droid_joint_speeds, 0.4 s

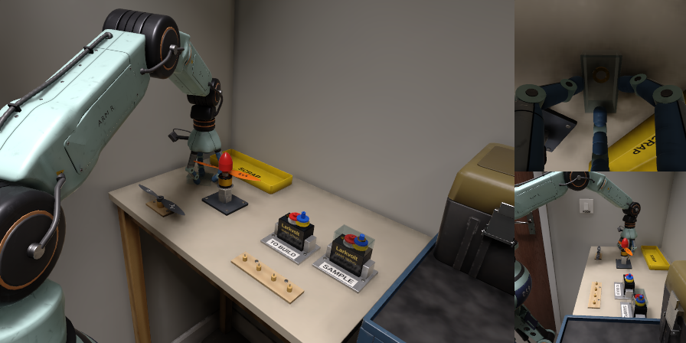R joints -30 54 62 -4 58 27, 548 325 22, 0 0 -100, 100 8 0, 41, tips 0 -28 146, 25 15 146, -25 14 146. Torso joints 285. Base. Camera -65 -407 510, 68 59 -44, 67 -74 5

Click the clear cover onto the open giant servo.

[0.02, -0.12, -0.15, 0.01, 0.28, -0.04, 0.83, 0.000, 0.037, -0.021, -0.041, -0.026, -0.033, 0.042, -0.023, -0.033, 0.000, 0.000, 0.000, 0.000]
